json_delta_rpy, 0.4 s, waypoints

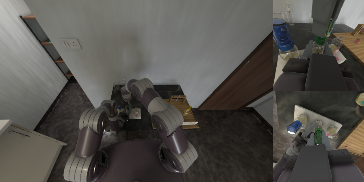R 475 27 159, 0 0 -100, 46 -89 0, 25. L 477 27 93, 85 -50 -18, -51 -86 0, 39. Base. Head -6 49. Camera 21 -7 888, 66 -7 -75, -10 -100 0

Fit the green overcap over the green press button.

{"right": {"position": {"x": -0.2, "y": -0.7, "z": -1.4}, "grip": 0.00}, "left": {"position": {"x": 0.1, "y": -0.1, "z": 0.0}, "rotation": {"roll": 0.1, "pitch": -0.1, "yaw": 0.0}, "grip": 0.30}}
